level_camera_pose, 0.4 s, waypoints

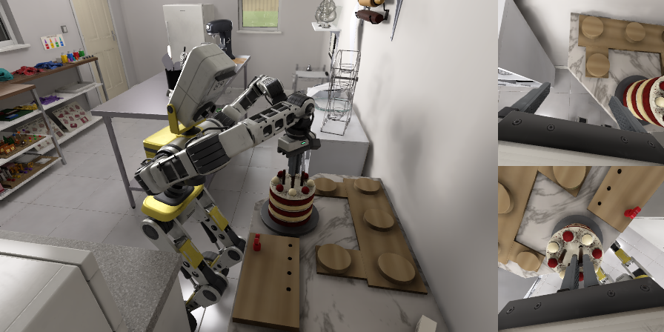R 140 460 708, 0 100 0, -81 0 -59, 9. L 194 478 1000, 47 87 -16, -32 0 -95, 110. Base. Camera 676, 0 53 85, 100 0 0
R535615427500600500419500441009 L549620500547587484468500405110 B500500500

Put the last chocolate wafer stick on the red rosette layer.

R535619427500600500419500441009 L549619500
